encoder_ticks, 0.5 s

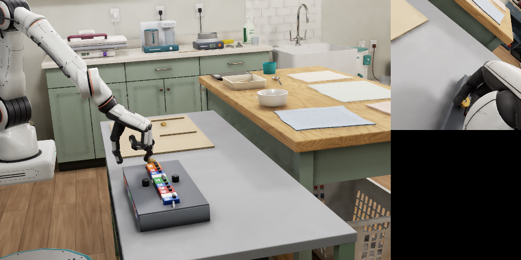R joints 50 10 116 30 47 -94, 467 -325 81, -6 0 -100, 100 2 -6, 45, tips 21 19 176, 22 108 178, 9 62 105, -14 57 94, -30 56 85. Torso joints 405. Base. Camera 339 -1883 605, 20 94 -27, 97 -23 -5
2622,2159,3369,2394,2581,981,45,21,19,176,22,108,178,9,62,105,-14,57,94,-30,56,85,405,0,0,2048

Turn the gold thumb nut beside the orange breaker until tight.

2604,2201,3314,2386,2578,1009,51,21,19,176,20,119,178,9,62,105,-14,57,93,-31,56,84,405,0,0,2048
